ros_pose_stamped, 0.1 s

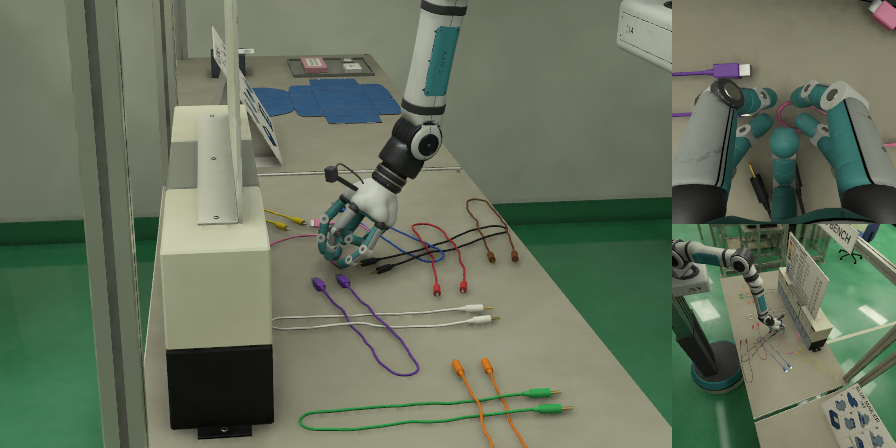R 596 -220 32, 57 10 -82, -55 -69 -47, 28, tips 0 -24 146, 23 -8 147, 12 16 147, 13 -17 93, -19 -6 146. Base. Camera 814 1445 716, -12 -93 -35, -99 13 0
pose: {position: {x: 0.5962, y: -0.2196, z: 0.0319}, orientation: {x: -0.884, y: 0.357, z: -0.256, w: 0.160}}
gripper: {position: 0.0280}
thumb: {thumb_x: 0.0000, thumb_y: -0.0244, thumb_z: 0.1463}
index: {index_x: 0.0231, index_y: -0.0076, index_z: 0.1470}
middle: {middle_x: 0.0119, middle_y: 0.0164, middle_z: 0.1469}
ring: {ring_x: 0.0127, ring_y: -0.0171, ring_z: 0.0935}
little: {little_x: -0.0192, little_y: -0.0058, little_z: 0.1463}
base: {forward: 0.0000, left: 0.0000, turn_left: 0.000}

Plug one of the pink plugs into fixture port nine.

pose: {position: {x: 0.5996, y: -0.2181, z: 0.0189}, orientation: {x: -0.884, y: 0.357, z: -0.257, w: 0.160}}
gripper: {position: 0.0276}
thumb: {thumb_x: 0.0000, thumb_y: -0.0235, thumb_z: 0.1460}
index: {index_x: 0.0232, index_y: -0.0076, index_z: 0.1469}
middle: {middle_x: 0.0115, middle_y: 0.0162, middle_z: 0.1467}
ring: {ring_x: 0.0125, ring_y: -0.0173, ring_z: 0.0937}
little: {little_x: -0.0195, little_y: -0.0060, little_z: 0.1464}
base: {forward: 0.0000, left: 0.0001, turn_left: 0.000}
